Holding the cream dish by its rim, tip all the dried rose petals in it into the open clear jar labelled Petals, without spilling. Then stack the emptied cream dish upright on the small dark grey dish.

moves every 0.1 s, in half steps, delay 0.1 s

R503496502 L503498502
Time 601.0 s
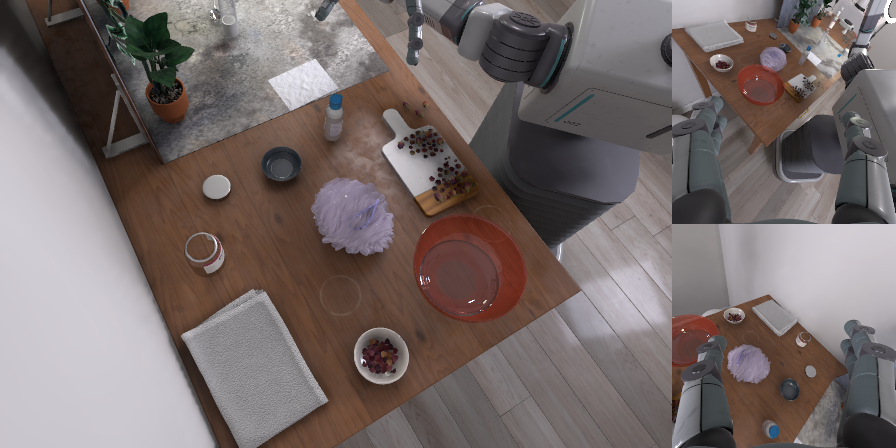C565 R522630387464546419408468523126t500425646i512574647m488574647e543681487 L654638304428555542530470591126t500575645i512426647m488426647e753676309

R505500493502498501500t500506500i500494500m500494500
R507504480505496503500t500512500i500489500m500489500
R512514459510492510500t500511500i500489500m500489500
R516526436518486516500t500509499i500490499m500490499
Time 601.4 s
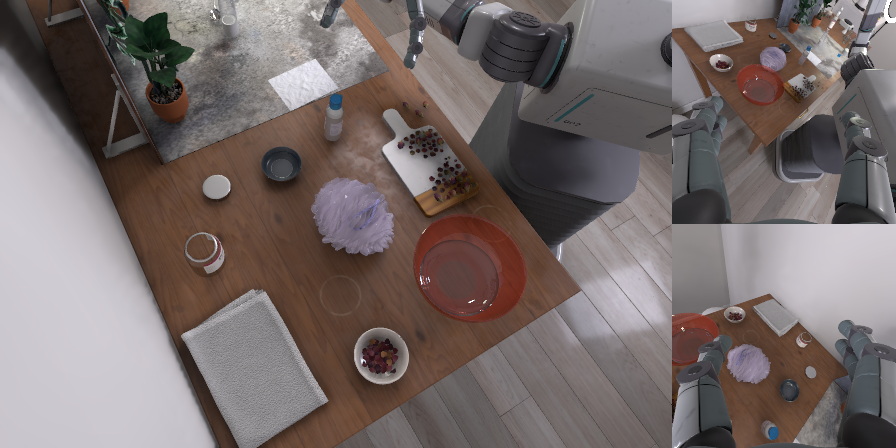C565 R523632383465548420408464519111t500436646i512563647m488563647e541679485 L654638304428555542530470591126t500575645i512426647m488426647e753676309

R519538421523482519500t500507500i500489500m500489500
R522546417524480517500t500506500i500489500m500489500
R523552419524478517500t500506500i500488500m500488500
R522556417523476519500t500506500i500489500m500489500e454472443
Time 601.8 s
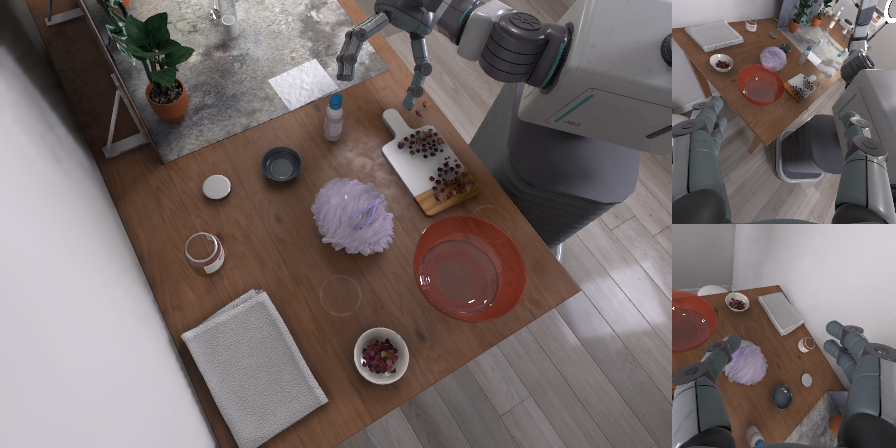C565 R527642366469558425413452499089t500444646i512550647m488550647e533671478 L654638304428555542530470591126t500575645i512426647m488426647e753676309

R521558422523476519500t500507500i500489500m500489500
R521562422523476519500t500508500i500488500m500488500
R520564426523476516500t500509500i500488500m500488500 L502498501
R520566426523474516500t500509500i500488500m500488500
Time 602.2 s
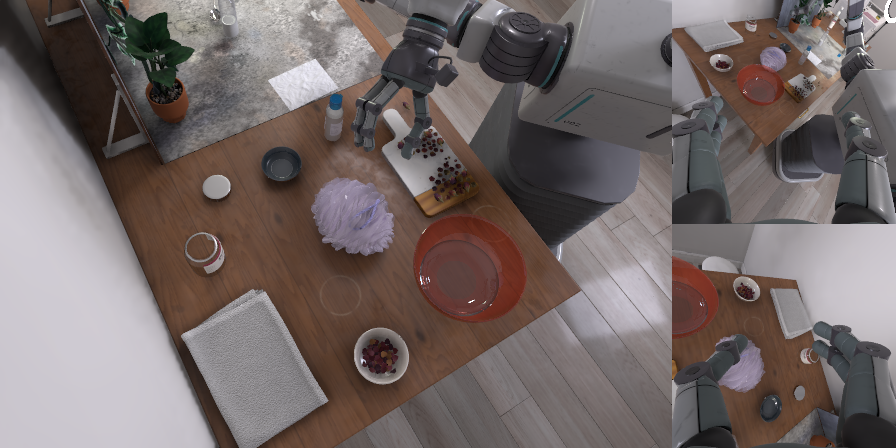C565 R531655349474567430422443475067t500453646i512537647m488537647e525666467 L654638304428555542530470591126t500575645i512426647m488426647e753676309

R519566428521474515500t500509500i500488500m500488500
R518570429521472515500t500509500i500489500m500489500
R519572432521472515500t500512500i500494500m500494500
R517574431521470515500t500512500i500496500m500496500
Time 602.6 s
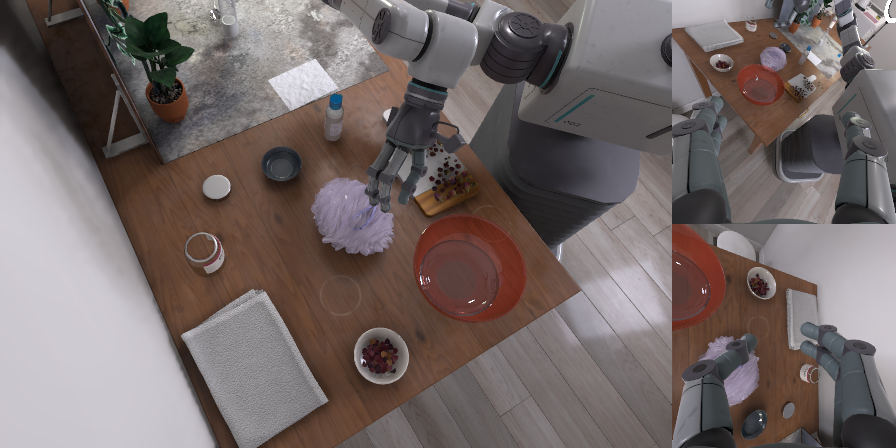C565 R535671334479575437435441452043t500464646i512524647m488524647e519664453 L654638304428555542530470591126t500575645i512426647m488426647e753676309

R517574431520470514500t500512500
R515574434518470513500t500505499i500495499m500495499
R515578437518470513500t500512496i500489497m500489497
R513580440518470513500t500503499i500498499m500498499
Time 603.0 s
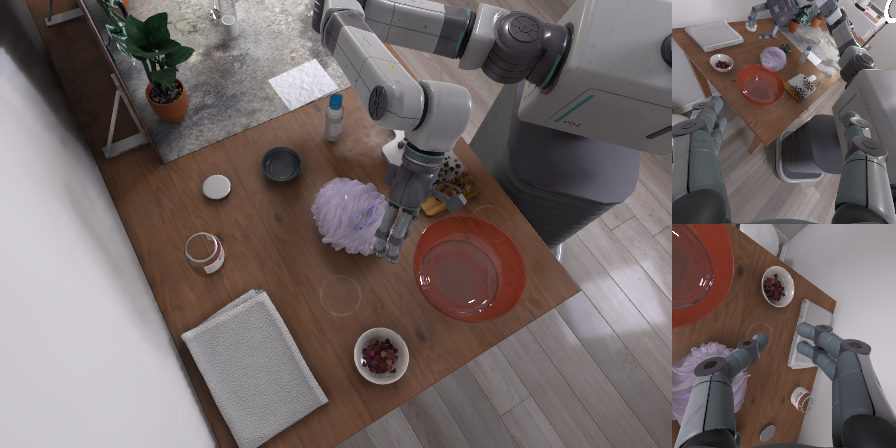C565 R538687320485582444454445431025t500476645i512519646m488519646e514666437 L654638304428555542530470591126t500575645i512426647m488426647e753675309

R512580442519470511500t500501501i500503501m500503501
R509580445517468510500
R509576453516470509500e498518437
R505570462513474509500e500514448
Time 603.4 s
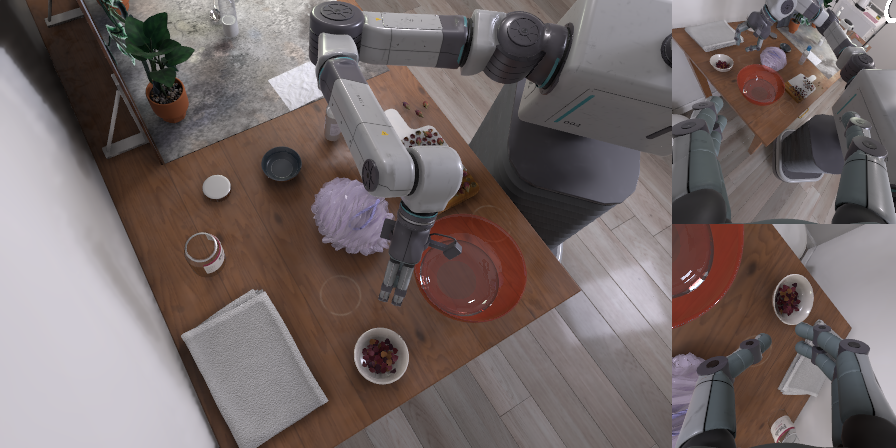C565 R540707308491588454477453415027t500477646i512521647m488521647e513670424 L654638304428555542530470591126t500575645i512426647m488426647e753675309

R502550472508480506500i500501500m500501500
R502534484506486502500
R502516494503492502500
hold
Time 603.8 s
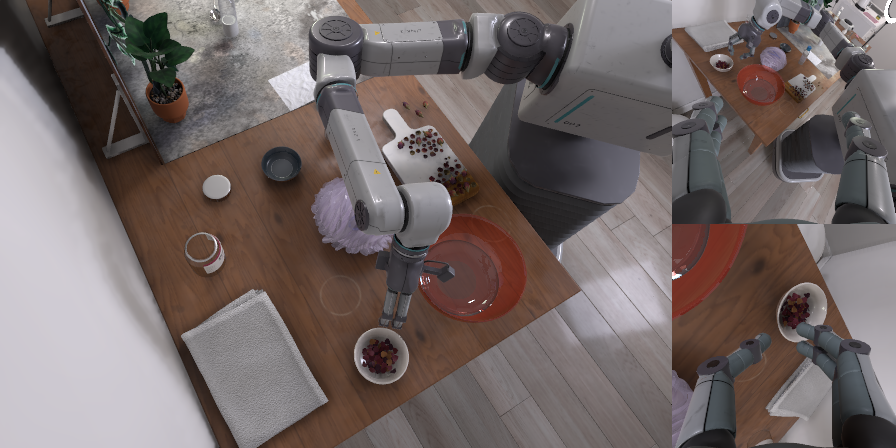C565 R540714304493590457485456411027t500477646i512522647m488522647e513672419 L654638304428555542530470591126t500575645i512426647m488426647e753675309

hold
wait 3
R502494501
hold
R503494502
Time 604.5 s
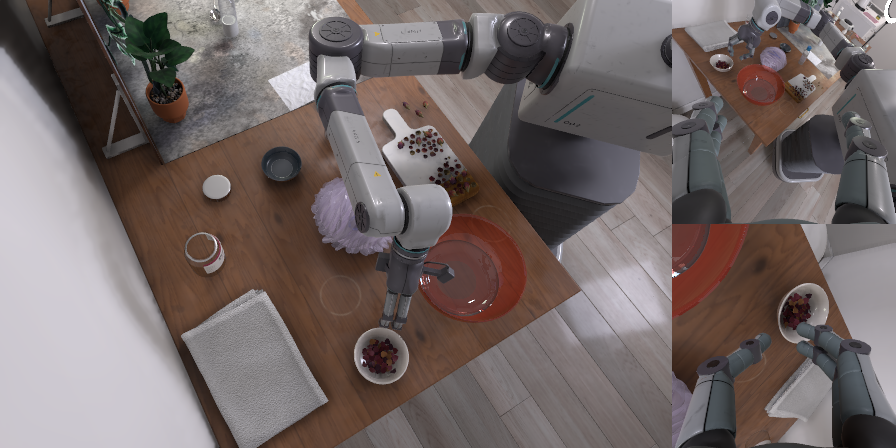C565 R540714304493590457486456411028t500477646i512522647m488522647e513672418 L654638304428555542530470591126t500575645i512426647m488426647e753676309

hold
hold
hold
R500506500t500502500i500499500m500499500
R500518497t500508497i500494498m500494498
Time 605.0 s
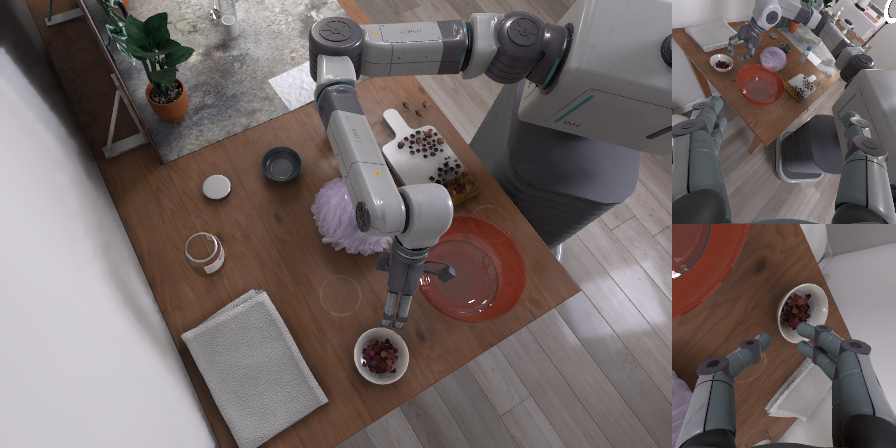C565 R540713305493590457486456411027t500477646i512522647m488522647e513672419 L654638304428555542530470591126t500575645i512426647m488426647e753676309

R500536490t500502500i500497500m500497500
R500544486498500499500t500505499i500496499m500496499
R500544486t500511496i500491497m500491497
R501534488t500501500i500499500m500499500
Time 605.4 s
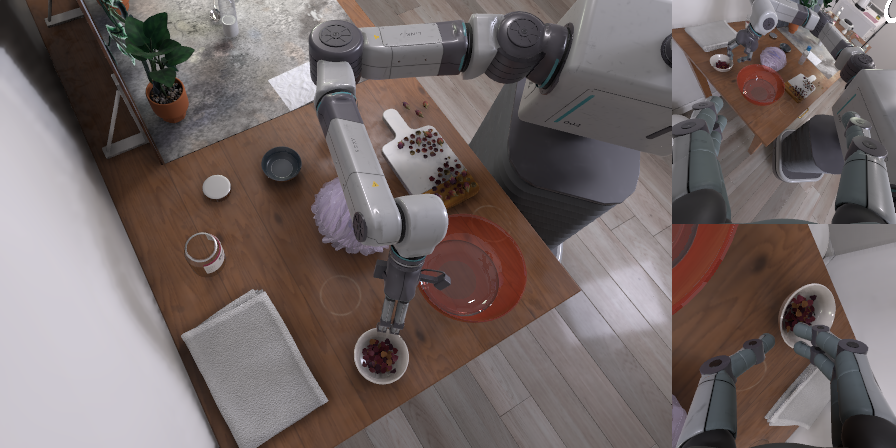C565 R539723302493590456485456411014t500485644i512516645m488516645e514674417 L654639304428555542530470591126t500575645i512426647m488426647e753676309

R500528490500500500500t500496501i500502501m500502501
R500522493t500493503
R501516496
R502510497
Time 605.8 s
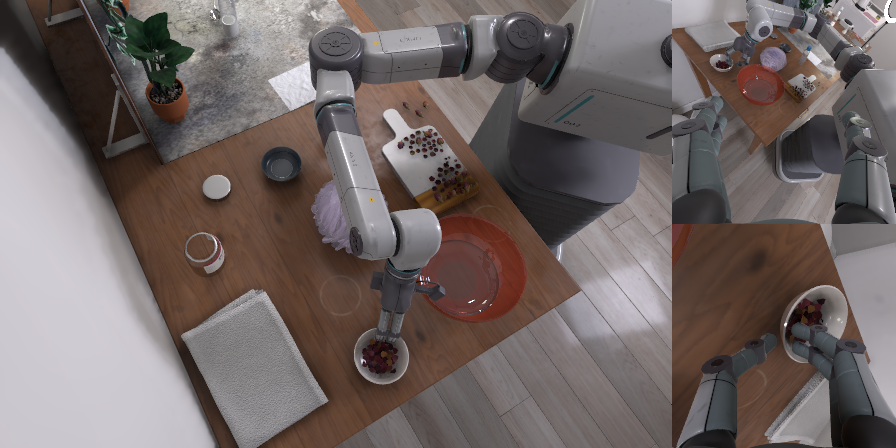C565 R539728300493590457485456411018t500482645i512517646m488517646e514676415 L654638304428555542530470591126t500575645i512426647m488426647e753675309

R501504498
hold
hold
Rt500503500i500498501m500498501
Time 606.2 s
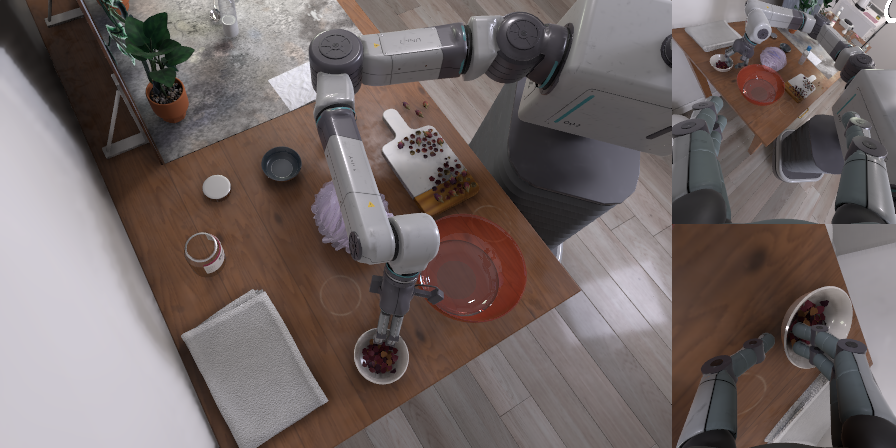C565 R539729299493590456485456411019t500481646i512517646m488517646e514676415 L654638304428555542530470591126t500575645i512426647m488426647e753676309

Rt500505500i500496501m500496501
Rt500505500i500495500m500495500
Rt500505500i500494500m500494500
Rt500505500i500494500m500494500
Rt500505500i500494500m500495500
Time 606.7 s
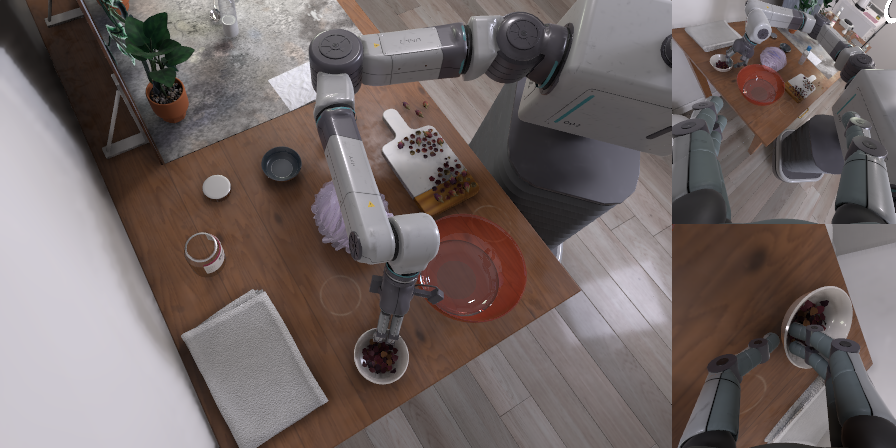C565 R539729299493590456485456411007t500488646i512512647m488511647e514676415 L654638304428555542530470591126t500575645i512426647m488426647e753676309

Rt500505500i500500499m500494500
Rt500501499i500498499m500498499
Rt500512494i500489495m500490495
Rt500523487i500479491m500481490
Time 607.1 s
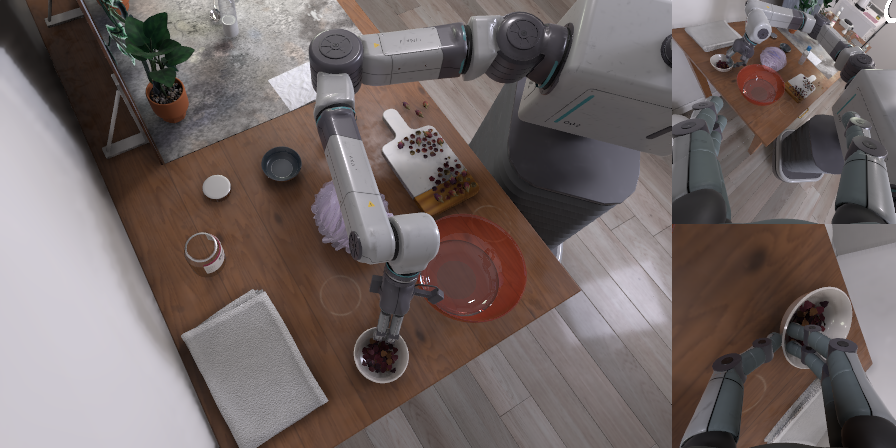C565 R539729299493590456485456411001t500491645i512510647m488509647e514676415 L654638304428555542530470591126t500575645i512426647m488426647e753676309

Rt500530480i500474486m500475486
hold
hold
R502486501
R500476503497500500500
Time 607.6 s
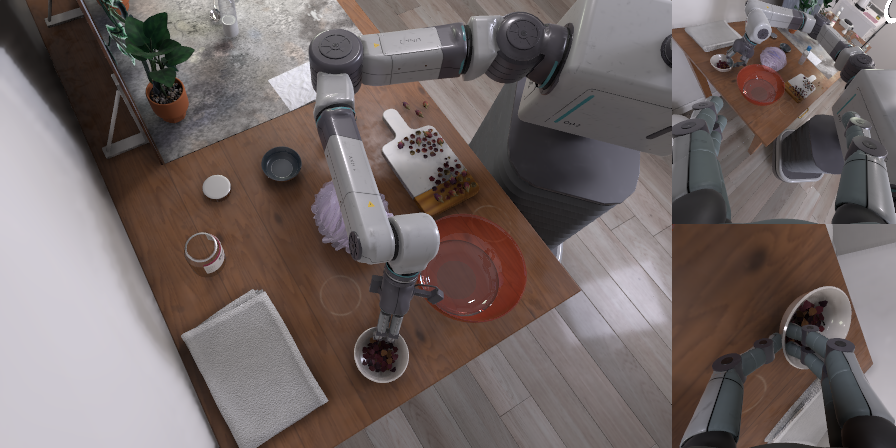C565 R539729300493590457485456411000t500492644i512508646m488508646e514676415 L654638304428555542530470591126t500575645i512426647m488426647e753676309

R499456504
R497442505494500501500
R491428509492500501500
R485432511492500501500
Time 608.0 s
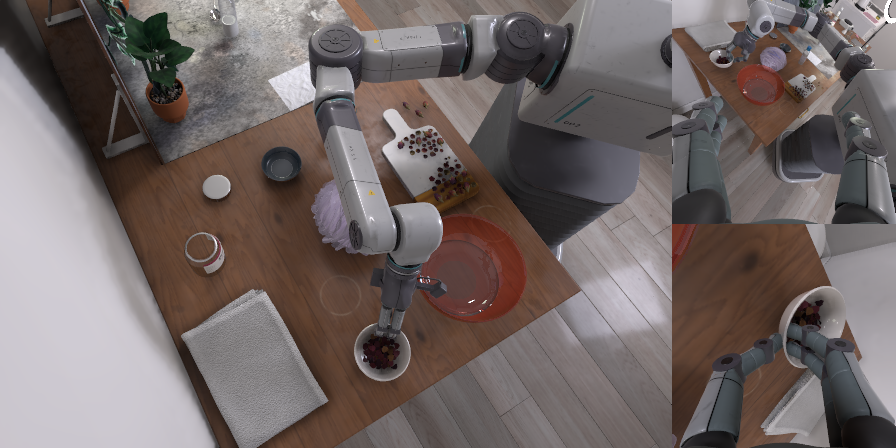C565 R538718300493588453485453413000t500493644i512508646m488508646e513674418 L654638304428555542530470591126t500575645i512426647m488426647e753675309

R484444513494500501500
R486460510
R491478506497500500500
hold
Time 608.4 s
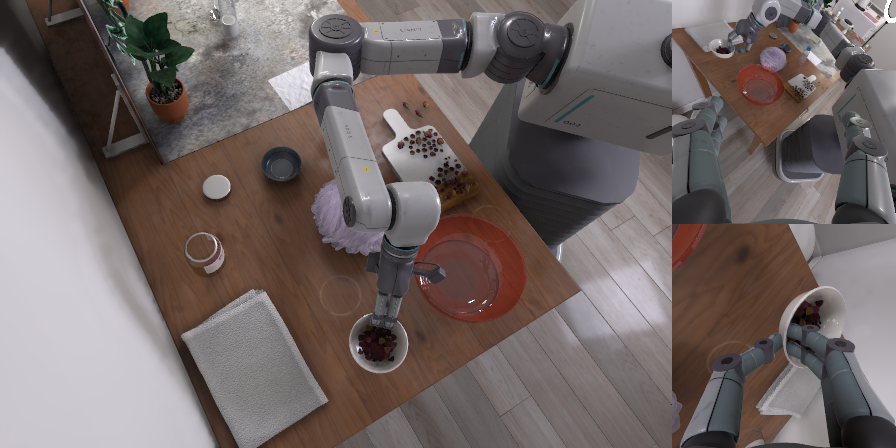C565 R535710302492587451486450414000t500493644i512508646m488508646e513672421 L654638304428555542530470591126t500575645i512426647m488426647e753676309

hold
hold
hold
hold
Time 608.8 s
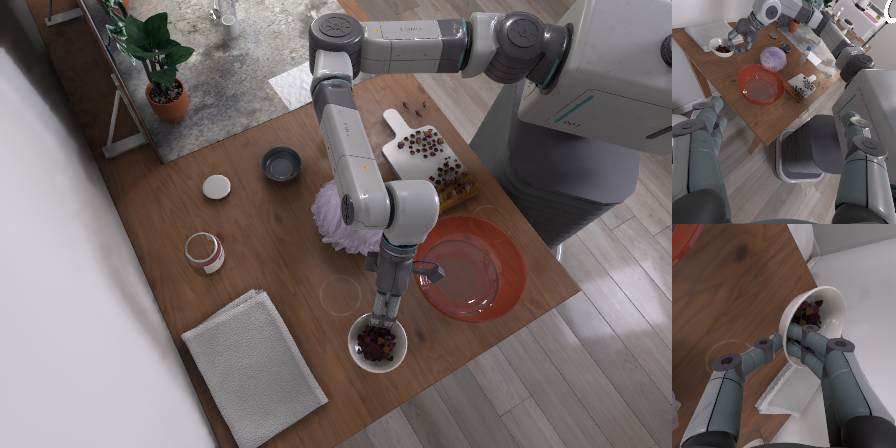C565 R535710302492587451486450415000t500493644i512508646m488508646e513672421 L654638304428555542530470591126t500575645i512426647m488426647e753676309

hold
R497492505500504500500
R489484509498508499500
R474474516497516498500t500527482i500475486m500475486
R461466521498524496500
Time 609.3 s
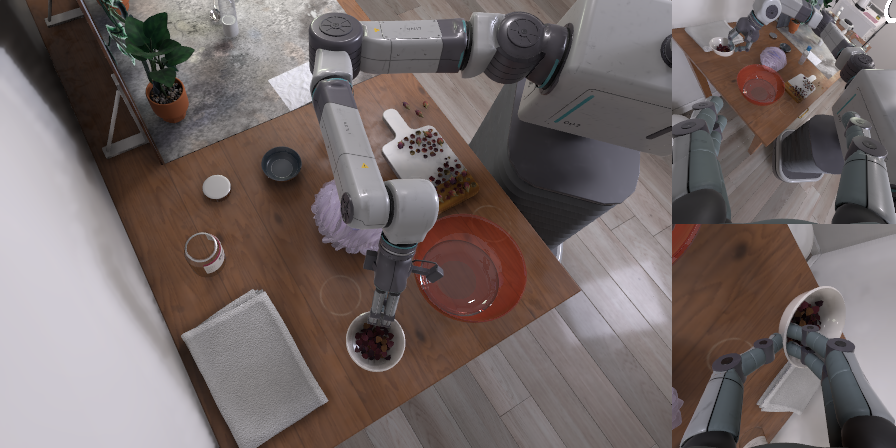C565 R533709303491586450482450415000t500493644i512508646m488508646e513671423 L654638304428555542530470591126t500575645i512426647m488426647e753676309

R447462526496530495500
R436462531496534492500
R435468530491534489500
R437472527486534488500
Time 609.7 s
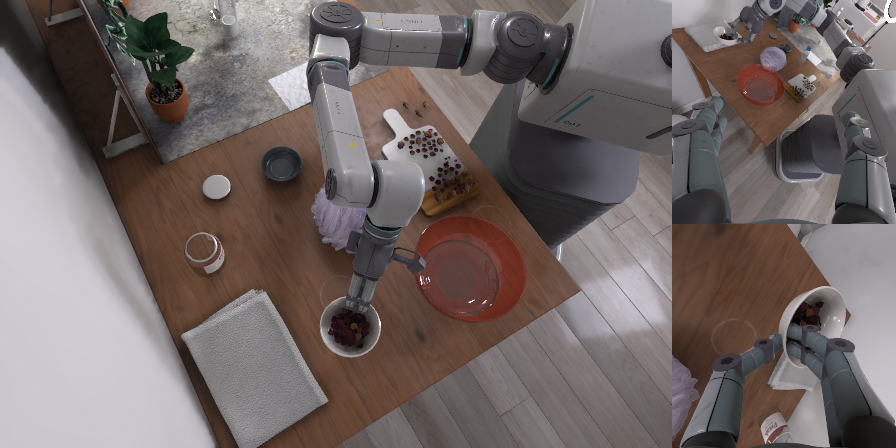C565 R521702308485586451462449423000t500492644i512508646m488508646e513669429 L654638304428555542530470591126t500575645i512426647m488426647e753676309

R437478527483534486500
R437482527482532487500
R435484525482532487500
R438486525481530489500
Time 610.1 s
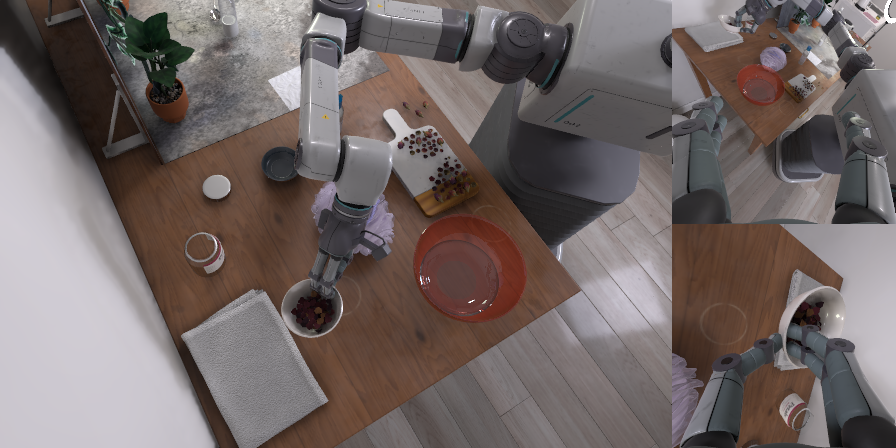C565 R507699313481582445440446441000t500492644i512508646m488508646e515667439 L654638304428555542530470591126t500575645i512426647m488426647e753676309

R441490522478528489500
R443494521475526490500
R447494519474526489500
R447494519473526490500e510498531
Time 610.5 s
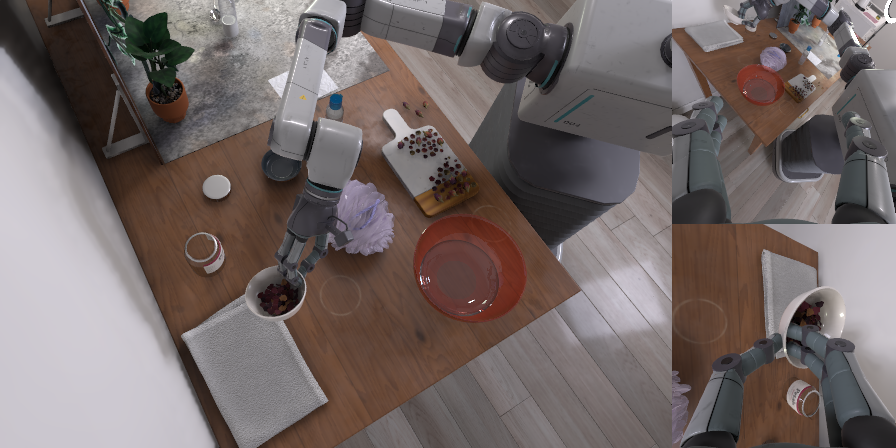C565 R493697318475573436424444466000t500492644i512508646m488508646e517665448 L654638304428555542530470591126t500575645i512426647m488426647e753676309

R448498517471524492500e509502529
R446500518471526492500
R448498517472524495500
R447504516472526495500
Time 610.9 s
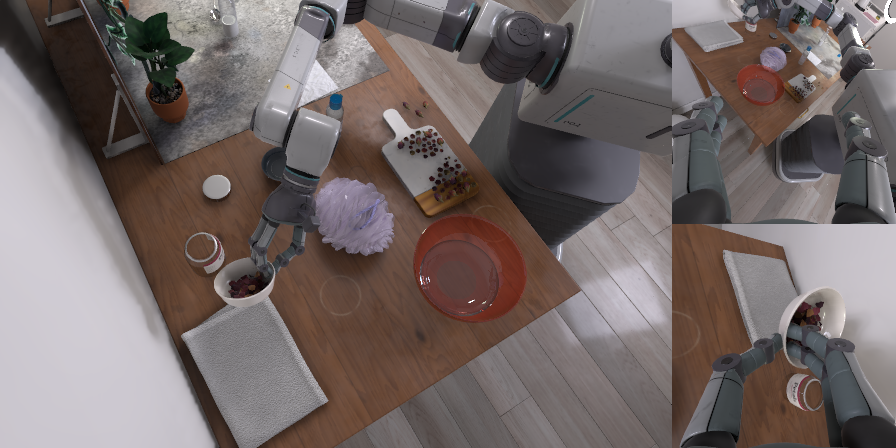C565 R483697320468563429418445488000t500492644i512508646m488508646e520664455 L654638304428555542530470591126t500575645i512426647m488426647e753675309

R445504515471526496500
R444504514470526498500
R444506514471524499500
R446506513472524502500
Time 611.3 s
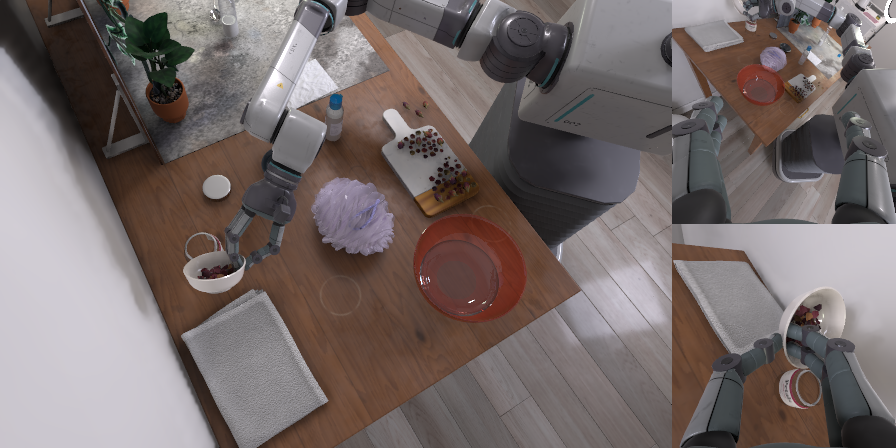C565 R469699323454547424417448518000t500492644i512508646m488508646e521663458 L654638304428555542530470591126t500575645i512426647m488426647e753675309

R452508513474522502500
R459506510477520501500
R470506508484514501500
R484500506490508503500
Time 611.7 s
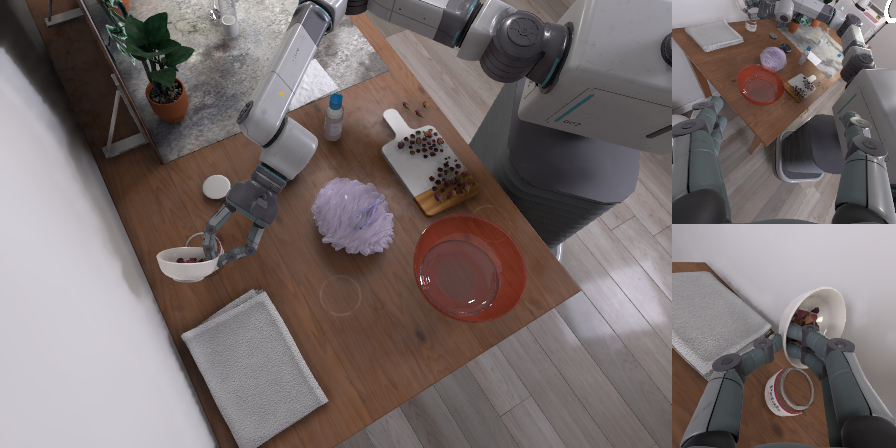C565 R460701325445536425420451536000t500492644i512509646m488508646e521664458 L654638304428555542530470591126t500575645i512426647m488426647e753675309

hold
R500496503497502500500
hold
R502496501
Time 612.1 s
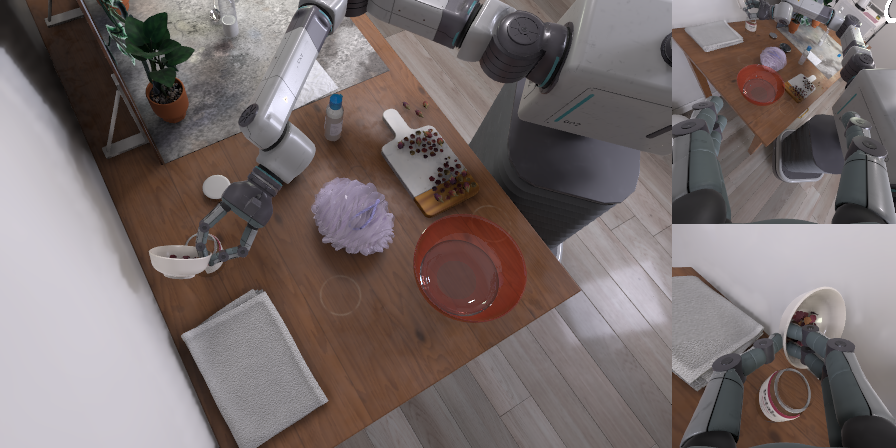C565 R459702325443533425421452539000t500492644i512509646m488508646e521665458 L654638304428555542530470591126t500575645i512426647m488426647e753675309

Rt500527483m500474485
hold
hold
R506496502496502499500
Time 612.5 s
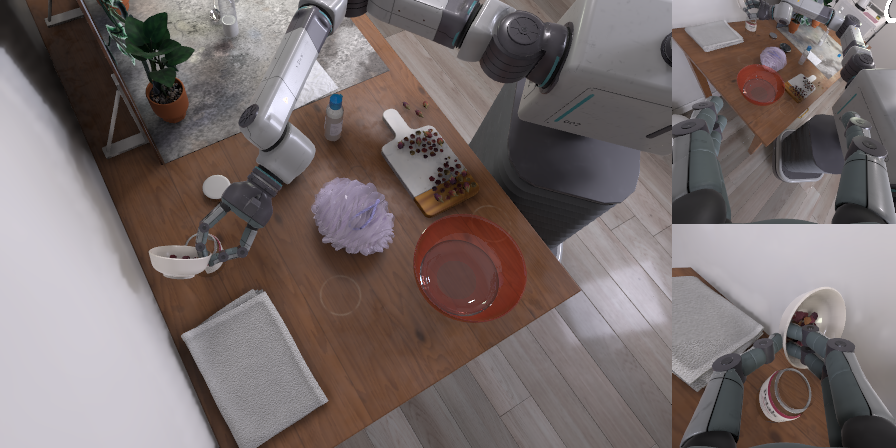C565 R458702325443533425421452539000t500492644i512509646m488508646e521665458 L654638304428555542530470591126t500575645i512426647m488426647e753675309

R508500503490502497500
R512502504485502494500
R511502505480502493500
R511498505477504491500
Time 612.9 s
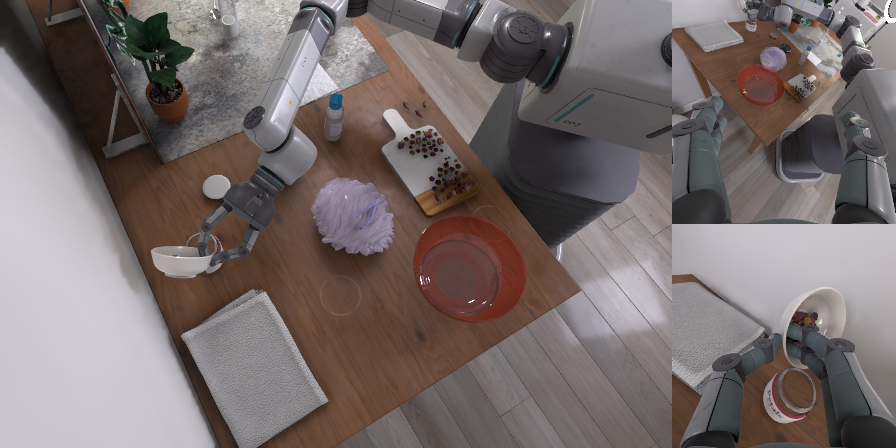C565 R460703325443529423421458544000t500492644i512509646m488508646e521666460 L654638304428555542530470591126t500575645i512426647m488426647e753675309

R507494507476506488500
R504490508478506487500
R504488508479506488500e502524504
R504488508478504489500t500528481m500476486
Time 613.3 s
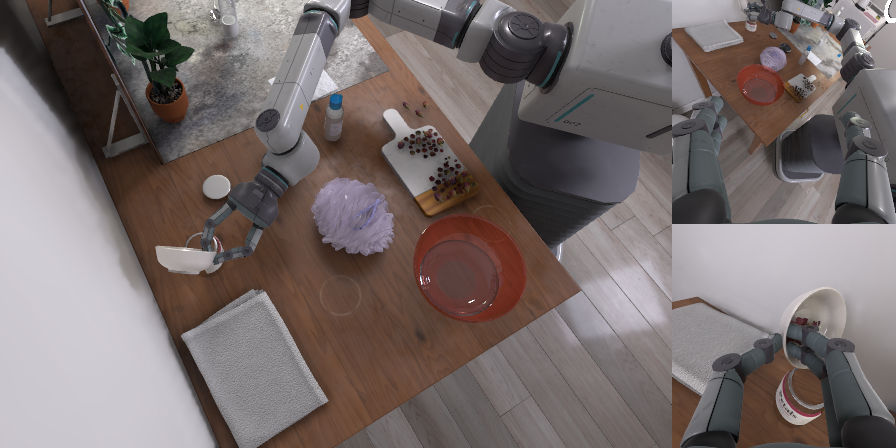C565 R461702327442521422419472552000t500492644i512509646m488508646e523670462 L654638304428555542530470591126t500575645i512426647m488426647e753675309

R504490508478504489500
R504488508480504483500
R501486508483504478500
R497482508486504475500
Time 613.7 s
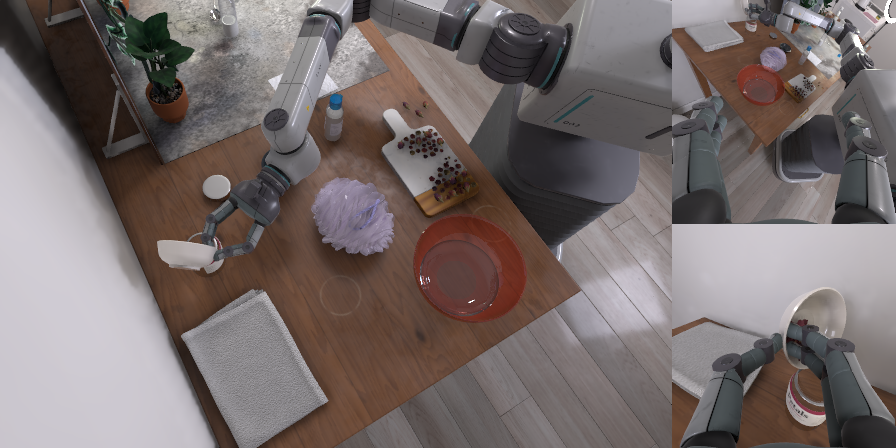C565 R461701328441516421419489558000t500493644i512509646m488508646e524673464 L654638304428555542530470591126t500575645i512426647m488426647e753676309

R495482507488506472500
R494480505488506469500
R494480505487508466500
R490478507486508468500
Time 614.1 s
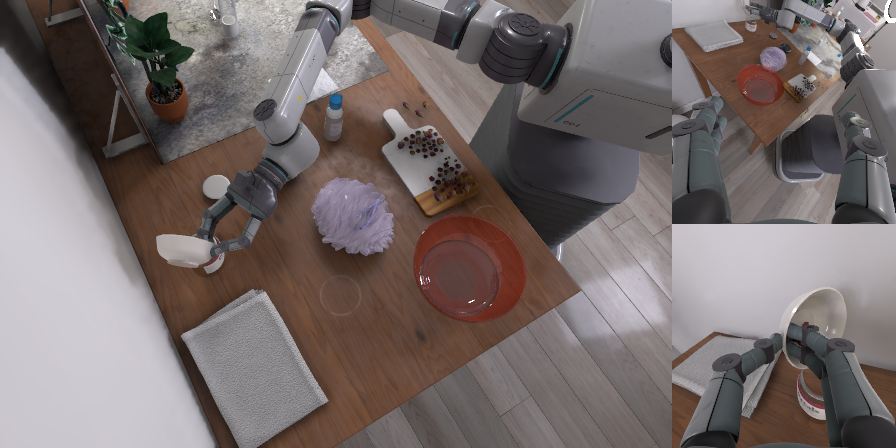C565 R459698329442521421422511561000t500493644i512509646m488508646e524671464 L654638304428555542530470591126t500575645i512426647m488426647e753676309

R493480507486508468500
R491480506487508466500
R492478504487510466500
R490480503489510467500
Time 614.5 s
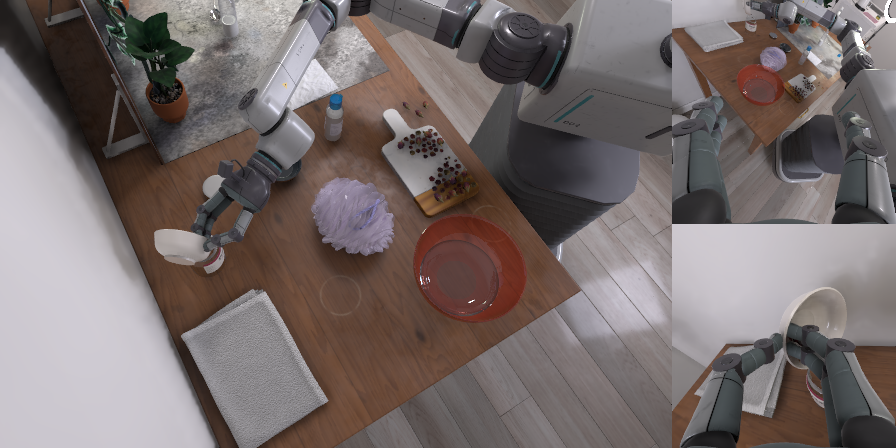C565 R457695330443528423431535564000t500493644i512509646m488508646e523669464 L654638304428555542530470591126t500575645i512426647m488426647e753676309

R490482503489510467500
R489482505489512467500
R490484507488514469500
R491482506486514471500
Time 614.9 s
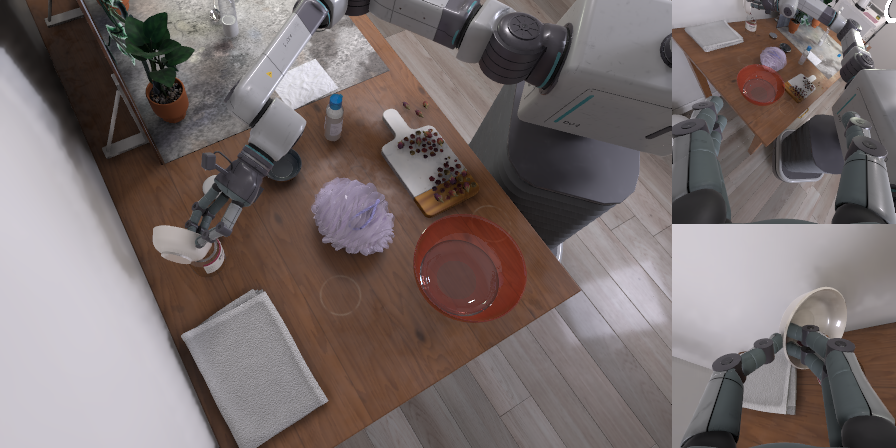C565 R455692331444536425450557565000t500493644i512509646m488508646e523668462 L654638304428555542530470591126t500575645i512426647m488426647e753676309

R488482506486516471500e494510488
R488484506486516471500
R488486506484518471500
R489488509482518473500
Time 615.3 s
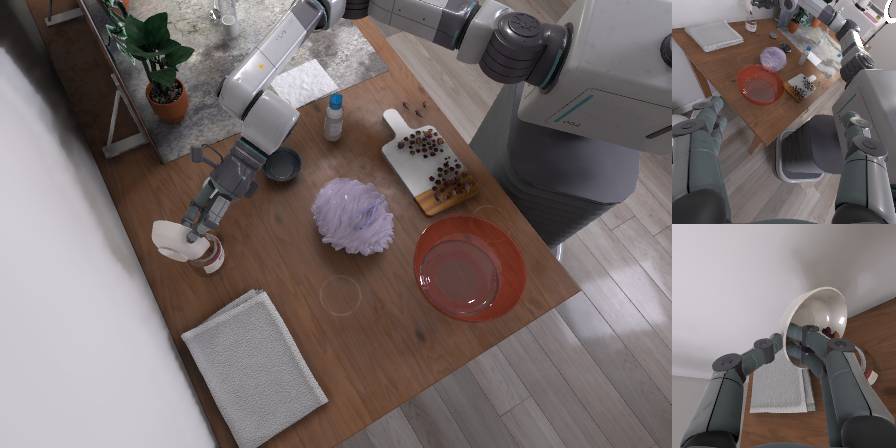C565 R452690332444540428469571563000t500493644i512509646m488508646e522669461 L654638304428555542530470591126t500575645i512426647m488426647e753676309

R489488509483518476500
R490488510483518476500 L503496502
R490490510483520476500
R489490512481520475500
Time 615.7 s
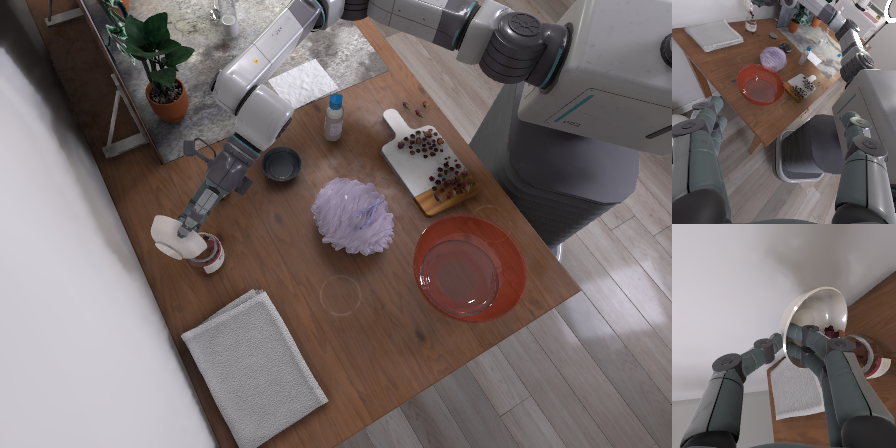C565 R449689333442542430491582556000t500493644i512509646m488508646e522669460 L654638304428555542530470591126t500575645i512426647m488426647e753675309

R491490513480520476500
R491492516479520478500
R494492515478520479500
R496494517476518478500
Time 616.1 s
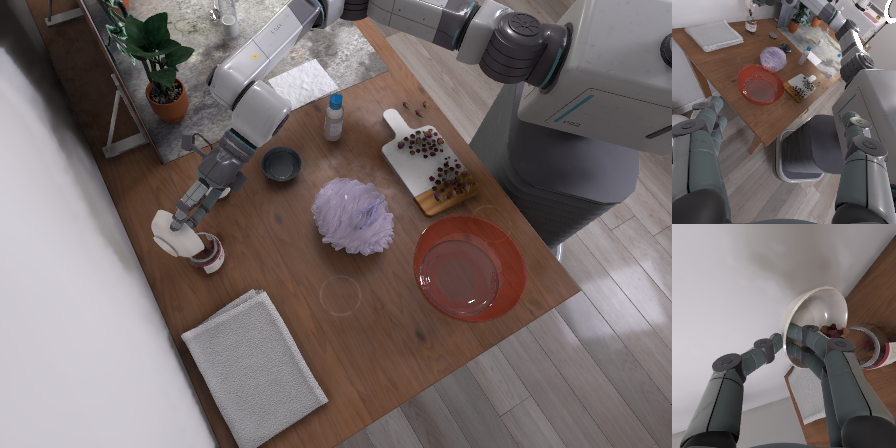C565 R446688336439542433516590541000t500493644i512509646m488508646e522670461 L654638304428555542530470591126t500575645i512426647m488426647e753675309

R498494516475516480500
R497496518472516480500e504510508
R497496518473516483500e504512508
R497498518471516482500
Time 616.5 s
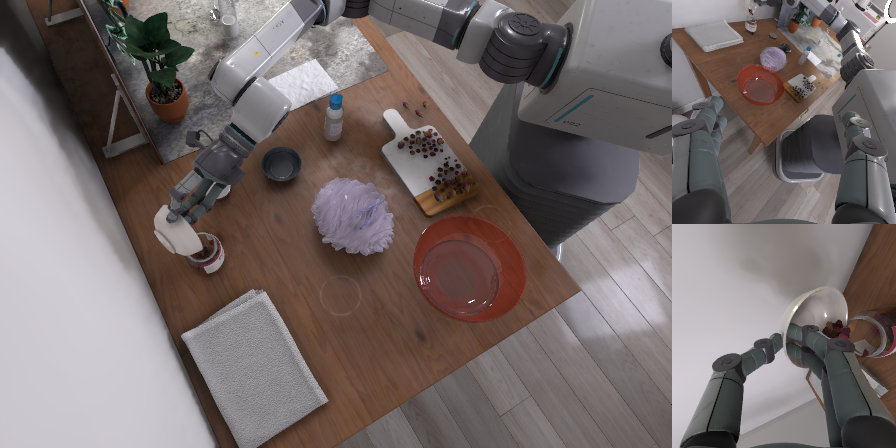C565 R445688339437539433531592524000t500493644i512509646m488508646e524671464 L654638304428555542530470591126t500575645i512426647m488426647e753676309

R500496517471514482500
R501500520470512484500
R502500518469512485500
R502502518467510484500
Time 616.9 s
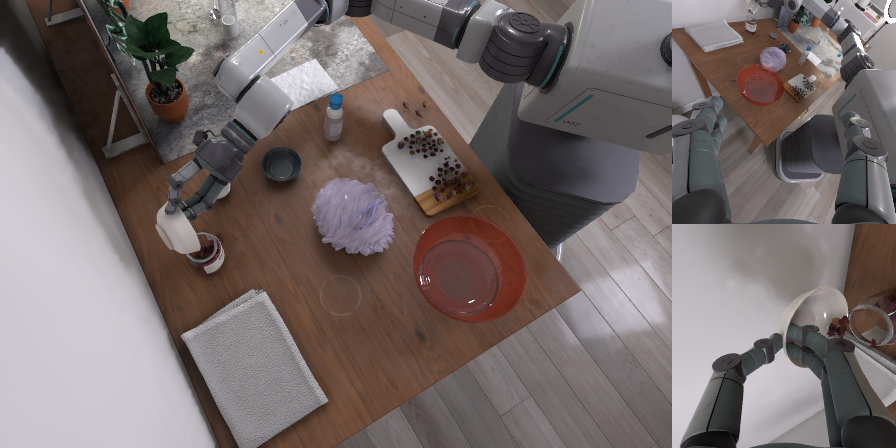C565 R445688342435532431544590501000t500493644i512508646m488508646e526673468 L654638304428555542530470591126t500575645i512426647m488426647e753675309

R502502518467510484500
R502502518468508487500
R504506518465506487500
R503506517464504489500
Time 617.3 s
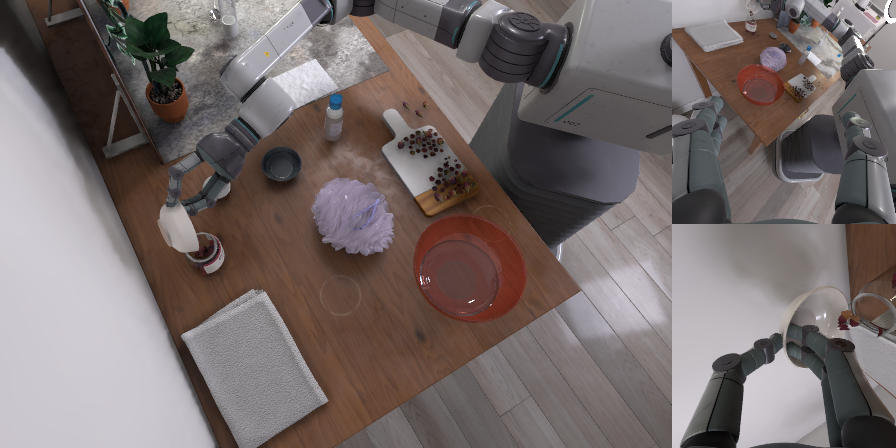C565 R445690346433523429552582477000t500493644i512508646m488508646e529677471 L654638304428555542530470591126t500575645i512426647m488426647e753675309

R503506517464502492500
R504508515464500492500
R505508513465500490500
R502506511471498492500
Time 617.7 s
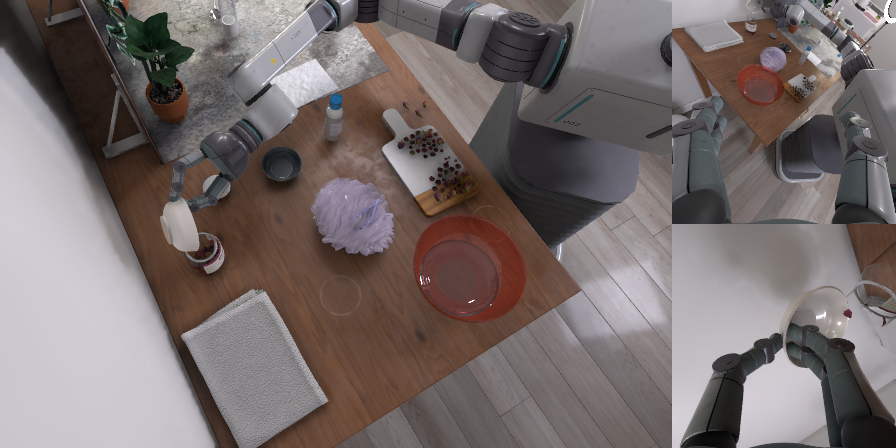C565 R445692349434509426557570457000t500493644i512508646m488508646e533688474 L654638304428555542530470591126t500575645i512426647m488426647e753675309

R503504507479498495500
R502500504488500499500
hold
R503494502
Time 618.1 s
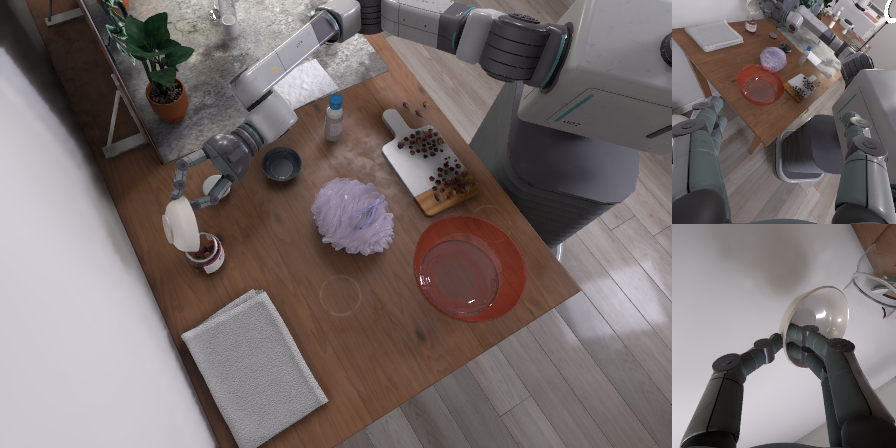C565 R445693349434501425560562449000t500493644i512508646m488508646e534693474 L654638304428555542530470591126t500575645i512426647m488426647e753675309

hold
hold
hold
R503488502
R506484502500498500500
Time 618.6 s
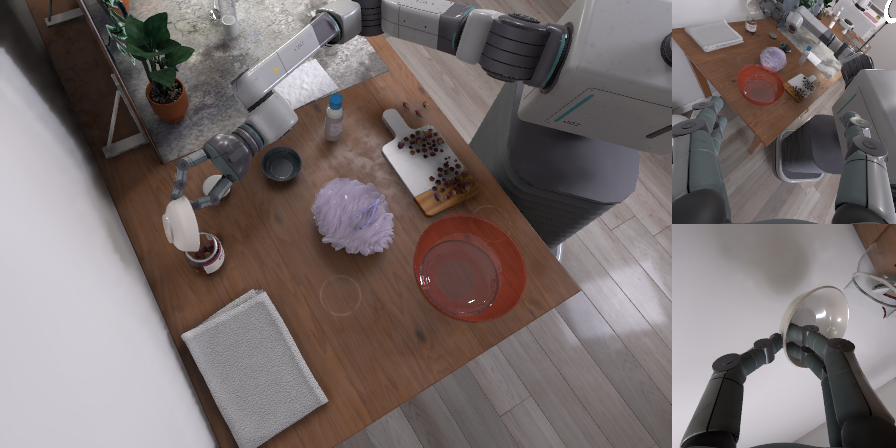C565 R445693350434501425559562449000t500493644i512508646m488508646e534693474 L654638304428555542530470591126t500575645i512426647m488426647e753675309

R519486501500494500500
R530492502500490500500
R537494504500488500500
R538496502499488502500
